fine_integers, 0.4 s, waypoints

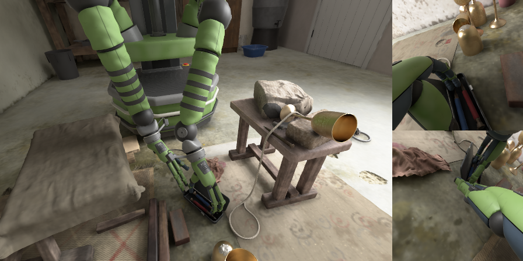R 515 -88 21, -12 -7 -99, 89 44 -14, 31, tips 63 122 85, 27 162 112, 4 174 119. L 695 18 24, 6 -9 -99, -88 -47 -1, 98, tips 15 15 143, 24 -97 144, 6 -98 144. Camera 1074 -86 584, -81 20 -56, 26 96 -4
51477,-8769,2138,-16116,-26069,1855,3102,6293,12205,8485,2716,16245,11226,429,17368,11897,69465,1801,2419,26548,-15865,1452,9770,1515,1543,14312,2350,-9700,14378,604,-9753,14361

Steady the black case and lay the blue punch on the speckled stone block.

51476,-8775,2127,-16111,-26066,1866,3093,6305,12206,8483,2715,16223,11245,441,17316,11972,69711,1546,2371,25755,-16579,2104,9779,1506,1487,14314,2389,-9685,14394,604,-9727,14368
